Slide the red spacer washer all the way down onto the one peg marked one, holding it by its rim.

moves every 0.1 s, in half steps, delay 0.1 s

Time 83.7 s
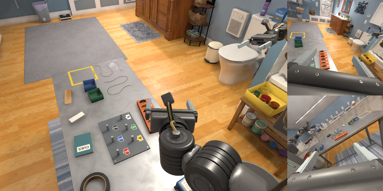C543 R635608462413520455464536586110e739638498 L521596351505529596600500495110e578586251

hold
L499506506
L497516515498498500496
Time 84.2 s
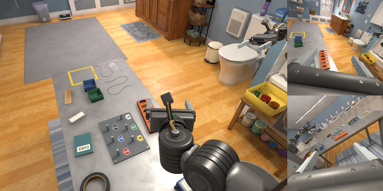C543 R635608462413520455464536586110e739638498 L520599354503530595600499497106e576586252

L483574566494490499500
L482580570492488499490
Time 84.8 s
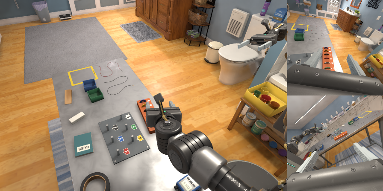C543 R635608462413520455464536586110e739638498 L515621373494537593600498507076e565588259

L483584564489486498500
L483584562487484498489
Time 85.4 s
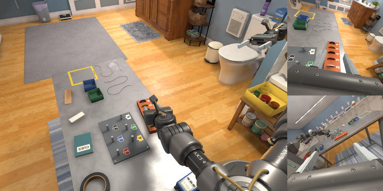C543 R635608462413520455464536586110e739638498 L510646392480548585597499523051e548594275

L487560531490486500500
L493540519494492501500
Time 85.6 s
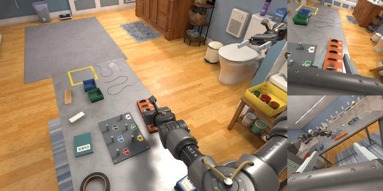C543 R635608462413520455464536586110e739638498 L508653396475552582596499530051e544596280

L496520509
L499508504
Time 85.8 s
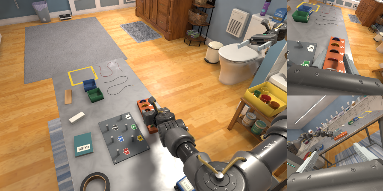C543 R635608462413520455464536586110e739638498 L508657397473553580595500532051e542598284

hold
hold
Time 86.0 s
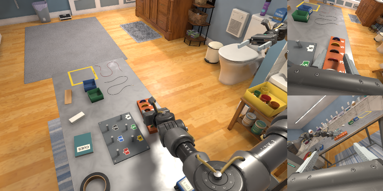C543 R635608462413520455464536586110e739638498 L507657398473553580595500532051e541598285

L502502500
L502510500
L502518498
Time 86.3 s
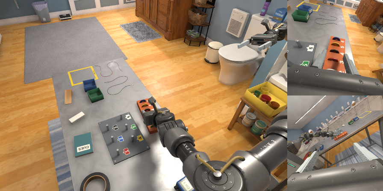C543 R635608462413520455464536586110e739638498 L507658398473553580595500532051e541598285

L500524498
L500524500
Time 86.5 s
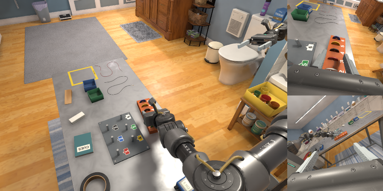C543 R635608462413520455464536586110e739638498 L508659398473553580595500532051e541599285

L500520500
L500512500
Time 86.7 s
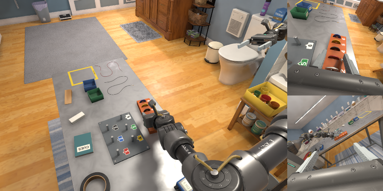C543 R635608462413520455464536586110e739638498 L508662398473553580595500532051e541599286

L500506500
hold
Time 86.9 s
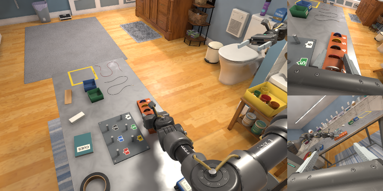C543 R635608462413520455464536586110e739638498 L508663398473553580595500532051e540600286

hold
L500502500500500500479
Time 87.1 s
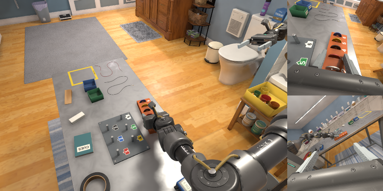C543 R635608462413520455464536586110e739638498 L508664398473553580595500532051e540600286

hold
hold
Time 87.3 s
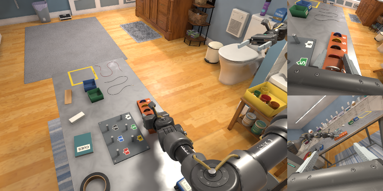C543 R635608462413520455464536586110e739638498 L507664398473553581595500532043e540600286

hold
hold
